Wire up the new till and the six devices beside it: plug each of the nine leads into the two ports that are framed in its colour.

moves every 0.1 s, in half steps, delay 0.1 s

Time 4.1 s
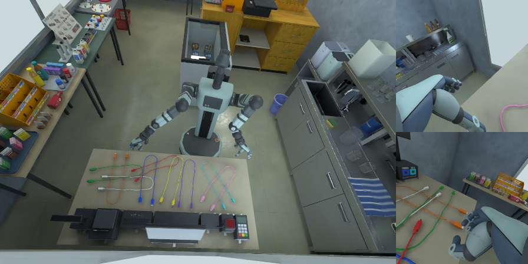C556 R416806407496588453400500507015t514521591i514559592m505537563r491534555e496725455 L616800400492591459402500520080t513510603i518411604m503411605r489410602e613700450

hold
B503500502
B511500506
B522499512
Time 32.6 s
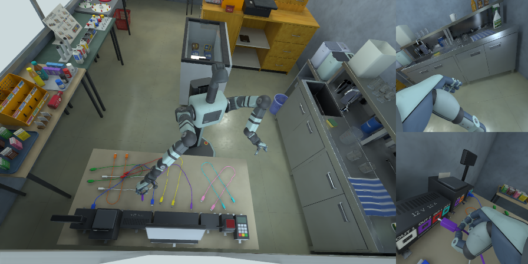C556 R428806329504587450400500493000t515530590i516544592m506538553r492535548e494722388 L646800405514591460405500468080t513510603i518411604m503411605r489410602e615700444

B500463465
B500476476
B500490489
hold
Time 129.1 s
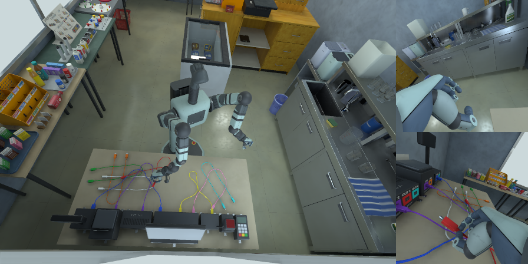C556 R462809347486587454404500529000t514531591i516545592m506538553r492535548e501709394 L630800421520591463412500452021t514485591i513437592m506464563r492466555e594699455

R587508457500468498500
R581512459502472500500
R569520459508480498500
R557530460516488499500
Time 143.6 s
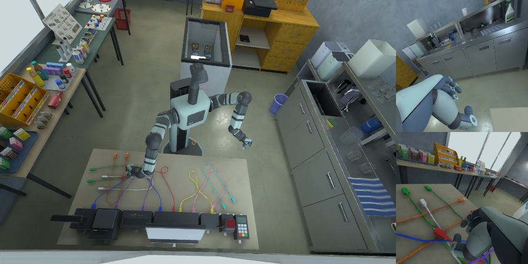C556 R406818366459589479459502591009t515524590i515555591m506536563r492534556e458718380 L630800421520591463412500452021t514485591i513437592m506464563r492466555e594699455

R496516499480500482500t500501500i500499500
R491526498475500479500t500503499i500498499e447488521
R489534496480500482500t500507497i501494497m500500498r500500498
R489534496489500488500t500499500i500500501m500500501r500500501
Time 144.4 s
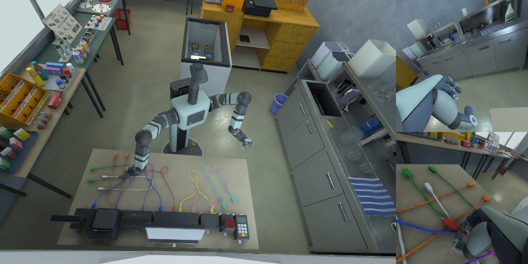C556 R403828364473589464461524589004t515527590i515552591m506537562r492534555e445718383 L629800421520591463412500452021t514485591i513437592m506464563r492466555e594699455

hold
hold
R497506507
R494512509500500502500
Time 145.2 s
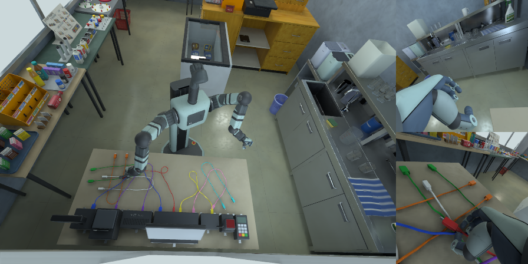C556 R402831365473589464461524589006t515526590i515553592m506537562r492534555e444721382 L629800421520591463412500452021t514485591i513437592m506464563r492466555e594699455

R500498502
Rt500502500i500498500
Rt500506500i501495500
hold
Rt500504500i501495500
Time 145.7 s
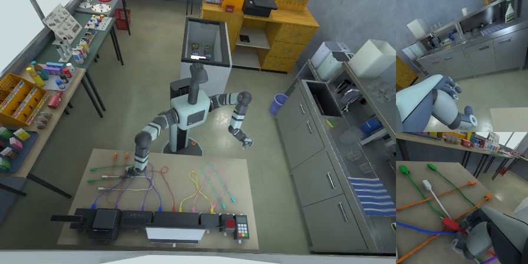C556 R402831365473589464461524589001t515529590i515550592m506537562r492534555e444721381 L629800421520591463412500452021t514485591i513437592m506464563r492466555e594699455

Rt500502500i500495500
Rt500499499i500498499
Rt501503498i501495497m500500499r500500499
Rt501508496i502492495m500500497r500500497
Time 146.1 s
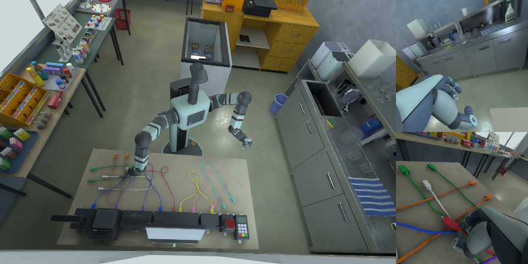C556 R402831365473589464461524589000t515530590i516547592m506537562r492534555e444721381 L629800421520591463412500452021t514485591i513437592m506464563r492466555e594699455

R503498504t501509495i502491495
R507494505m500500497
R511490506t501508496m500500497r500500498
R520484510r500500498
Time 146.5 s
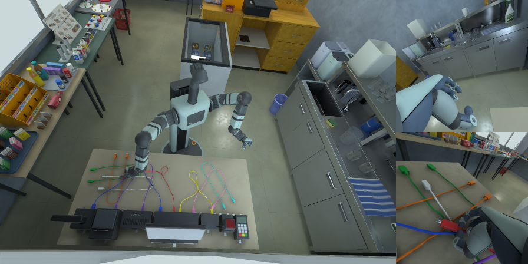C556 R404830365473589464461524589000t514532589i519545591m506537558r492534552e445720382 L629800421520591463412500452021t514485591i513437592m506464563r492466555e594699455

R528476515m500500497r500500498
R525464513t502508496r500500498
R517456511i498492495m500500498r500500498
R509462506502500500500m500500498r500501498
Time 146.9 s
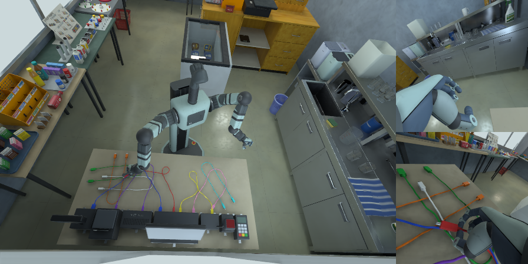C556 R408823368473589464461524589000t514532589i519545591m506537555r492534550e447713385 L630800421520591463412500452021t514485591i513437592m506464563r492466555e594699455

R505474503
hold
R500496502m500501499r500501499
hold
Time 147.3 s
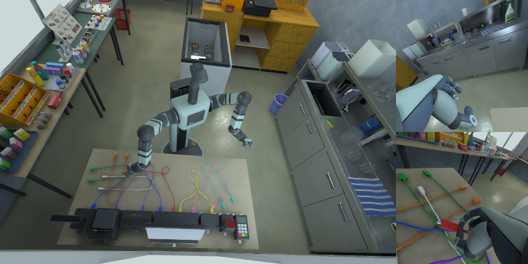C556 R409820368473590465461523589000t514532589i519545591m506537554r492535548e448711386 L629800421520591463412500452021t514485591i513437592m506464563r492466555e594699455

hold
R504486499503498504500
R507472494509492506500
R512456487515486511500
R518444480519478514500
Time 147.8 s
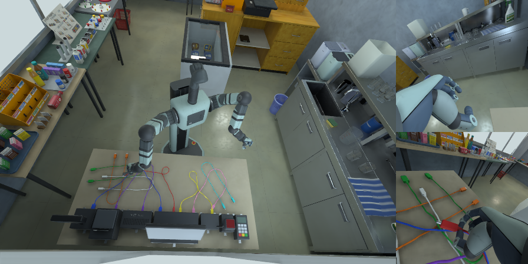C556 R410816367471590468456517588000t514532589i519545591m506538553r492536548e454709386 L629800421520591463412500452021t514485591i513437592m506464563r492466555e594699455

R523448471518466517500
R527460464513456516500
R530478459506446511500
R530496457499442506500
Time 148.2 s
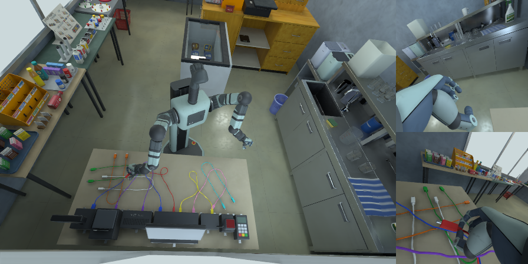C556 R414807361468590471436502577000t514532589i519545591m506538553r492536548e466707386 L630800421520591463412500452021t514485591i513437592m506464563r492466555e594699455

R530504457495438505500
R531508455493438504500
R531510455494442501500
R531514453496450501500
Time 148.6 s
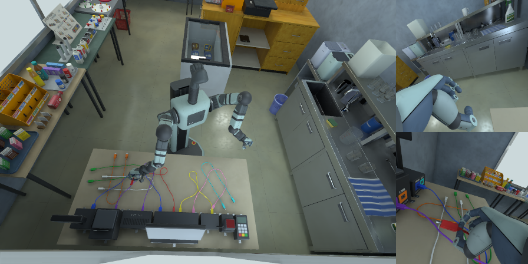C556 R423808349484588456406500535000t514532589i519545591m506538553r492536548e474707386 L629800421520591463412500452021t514485591i513437592m506464563r492466555e594699455

R527524454500466500500
R522534457506488499500
R518542458512508500500
R514546460514522499500
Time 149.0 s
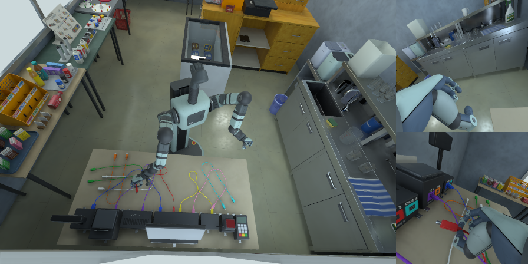C556 R429814338492589456401499516000t514532589i519545591m506538553r492536548e476714381 L629800421520591463412500452021t514485591i513437592m506464563r492466555e594699455

R511542465512524500500
R506532472508518500500
R504518479504510499500
R501506484
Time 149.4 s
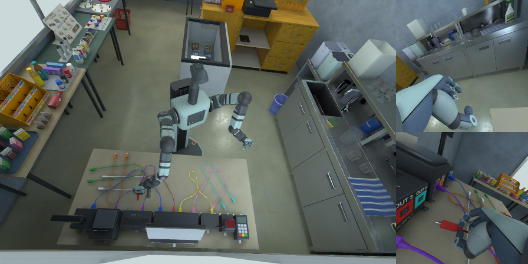C556 R431823331487593465404497529000t514532589i519545591m506538553r492536548e478723377 L630800421520591463412500452021t514485591i513437592m506464563r492466555e594699455

R500500488
R500498490500500500500
R499498494
R499498496
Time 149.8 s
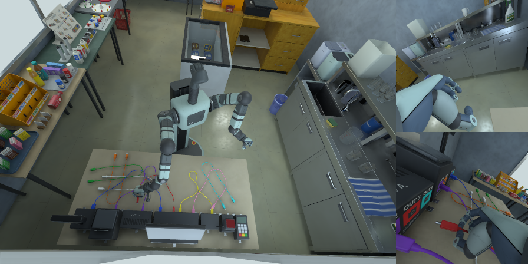C556 R431824327486593466405498531000t514532589i519545591m506538553r492536548e478727375 L629800421520591463412500452021t514485591i513437592m506464563r492466555e594699455

hold
hold
hold
R499498496500502500500
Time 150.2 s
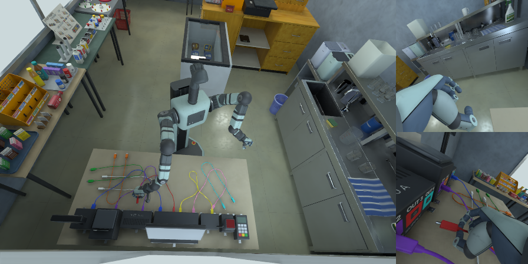C556 R431824327486593466405498531000t514532589i519545591m506538553r492536548e478727375 L629800421520591463412500452021t514485591i513437592m506464563r492466555e594699455

R500498490
R498500482498504500500
R497500474498504500500
R499500474498504500500
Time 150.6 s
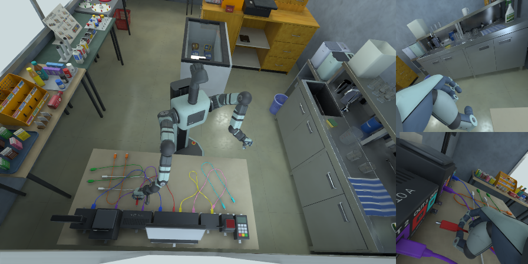C556 R430824323486593466406498533000t514532589i519545591m506538553r492536548e478729375 L630800421520591463412500452021t514485591i513437592m506464563r492466555e594699455

R498498480
R500498488
R499498494
hold
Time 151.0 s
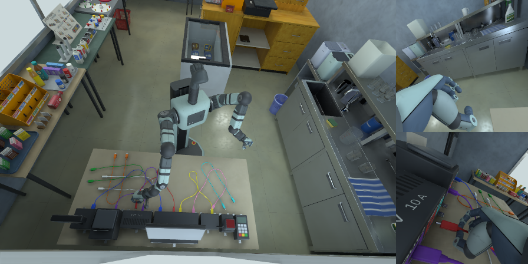C556 R430824319485593465406498535000t514532589i519545591m506538553r492536548e478732373 L629800421520591463412500452021t514485591i513437592m506464563r492466555e594699455

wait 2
R502498502
hold
R502498498
R501498496
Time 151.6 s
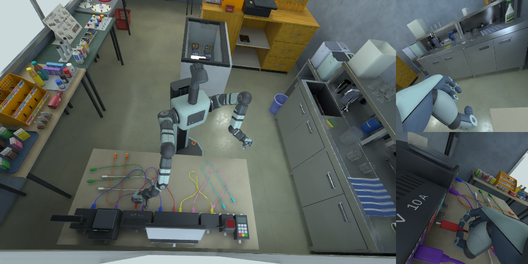C556 R430824318485593465406498535000t514532589i519545591m506538553r492536548e478733373 L630800421520591463412500452021t514485591i513437592m506464563r492466555e594699455

R501498494
R501498494
R501498496498492498500
R502498498494482499500
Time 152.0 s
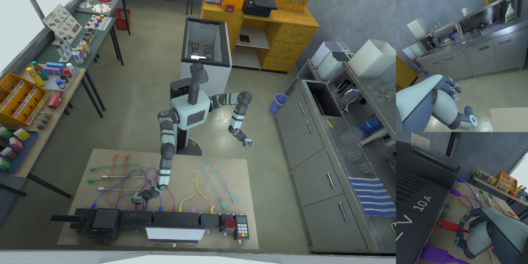C556 R430824316485593465406498534000t514532589i519545591m506538553r492536548e478733373 L630800421520591463412500452021t514485591i513437592m506464563r492466555e594699455

R502496498492478500500
R503496495494478499500
R505498495494478499500
R503498495494478499500
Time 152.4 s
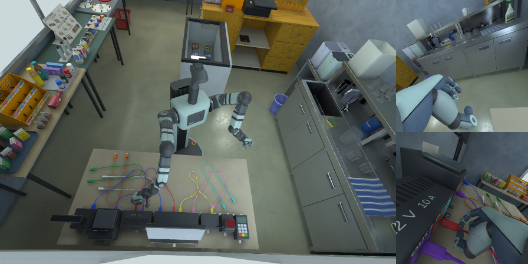C556 R431824316492591459402500519000t514532589i519545591m506538553r492536548e477730374 L629800421520591463412500452021t514485591i513437592m506464563r492466555e594699455

R503496495496486499500
hold
hold
hold
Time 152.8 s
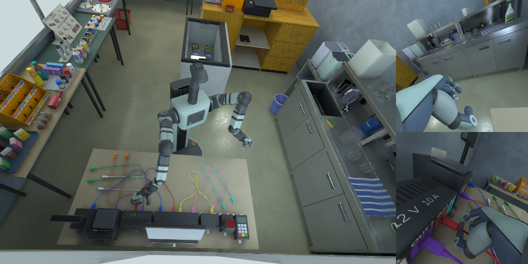C556 R431824316495590457401500511000t514532589i519545591m506538553r492536548e476729374 L629800421520591463412500452021t514485591i513437592m506464563r492466555e594699455

R502496491t502511494i499489493r500501499
R503494487t503512494i500488493
R505494485
R505494483t503512494i501488492
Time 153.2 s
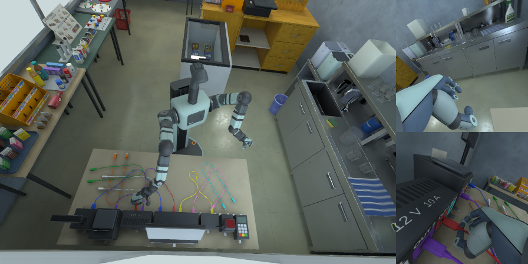C556 R431823314495590457401500511000t513533589i516545591m506538553r492537547e476729374 L629800421520591463412500452021t514485591i513437592m506464563r492466555e594699455

R504496481
R506496480498498500500
R507496482
hold
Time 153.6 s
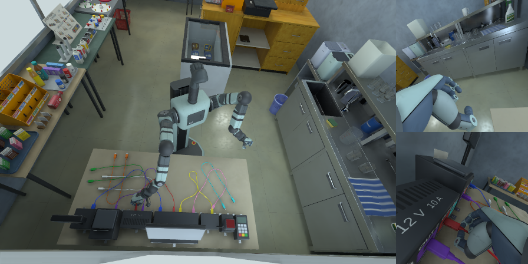C556 R431824314495590457401500511000t512534588i516545591m506538553r492537547e476730374 L629800421520591463412500452021t514485591i513437592m506464563r492466555e594699455

hold
R507494482
hold
R506496480
hold
R508496480
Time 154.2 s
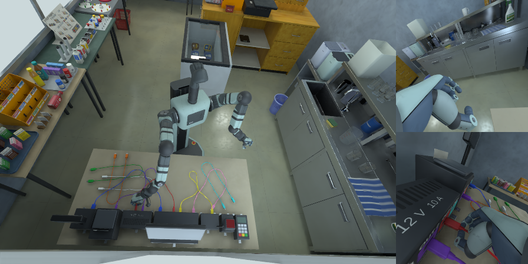C556 R431824313495590457401500512000t513535588i516545590m506538553r492537547e476731374 L630800421520591463412500452021t514485591i513437592m506464563r492466555e594699455

hold
hold
hold
R509494482
R510496480
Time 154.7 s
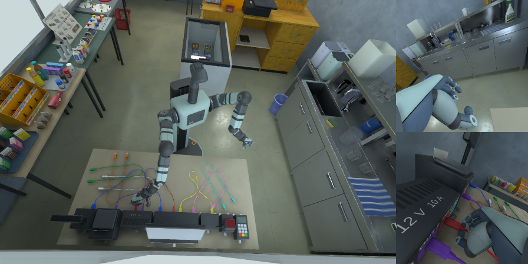C556 R431824313495590457401500512000t513535588i516545589m506538553r492537547e476731374 L629800421520591463412500452021t514485591i513437592m506464563r492466555e594699455

R510498480
hold
R508496480
hold
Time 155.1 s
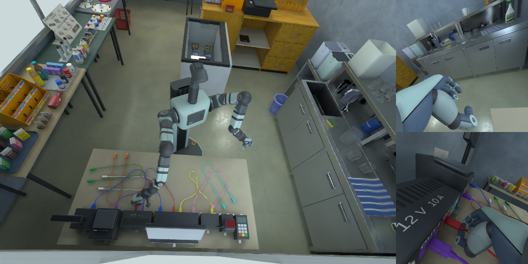C556 R431825313495590457401500512000t513536588i516545589m506538553r492537547e477731373 L629800421520591463412500452021t514485591i513437592m506464563r492466555e594699455

hold
hold
R505496497
R502498510t504508495i502489495
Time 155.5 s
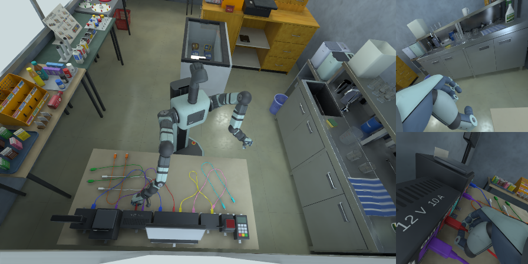C556 R431825313495590456401500511000t513536588i516544589m506538553r492537547e476731374 L629800421520591463412500452021t514485591i513437592m506464563r492466555e594699455

R500498510t502503498i500495498m500499502r500499502
Rt501493501i499507501m500498506r500499504
Rt501485502i498515501r500497506
Rt500485503i498516502m499500508r500499505
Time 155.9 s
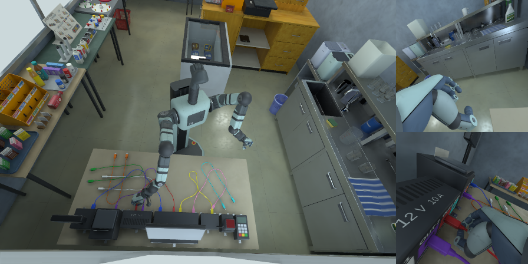C556 R431825314496590456401500510000t514530590i515549591m506536557r492535550e476729374 L630800421520591463412500452021t514485591i513437592m506464563r492466555e594699455

Ri499512501m499501506r500499504
Rt500495500i499505500r500500503
Rt500496499i500501500
Ri500499500 L500500500t500498500i500502500
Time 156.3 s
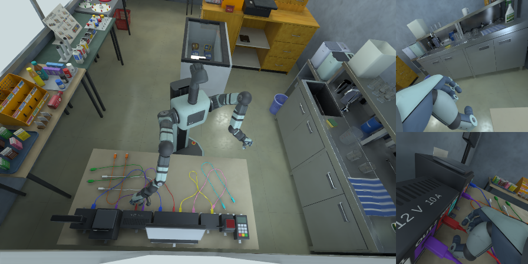C556 R431825314495590456401500510015t514521591i514560591m505537562r492534555e476729374 L629800421520591463412500452021t514485591i513437592m506464563r492466555e594699455

R500498502t500496499 L494500493500504500500t501495500i501505500
R498496502m501500500 L486502480498512500500i501505500
R499490504t500496500 L474504463498522500500t500496500
R502482510e509488506 L464506444498530500500
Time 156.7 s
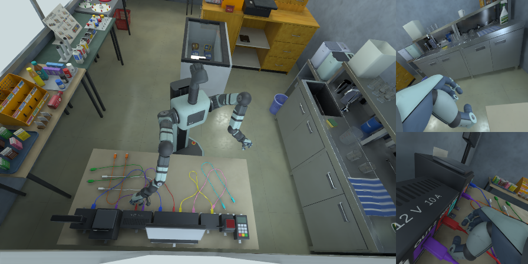C556 R430824315496590456401500510016t514519589i514559592m506537562r492534555e476729374 L626801415516590461408499461015t514480591i514442592m506464563r492466555e593699453

R504466518t501497501 L454508428498536498500t499501499i500502499
R506450527 L448508417496542499500t500497498i501507497m500500498r500500499
R514442538500498500500t500501501m499500500 L443508414496544501500t500499500i500501500m499500500r500500501
R525440544500494500500t499499501i499503500 L444508416496544501500t500497500i500502500m500500499r500500499
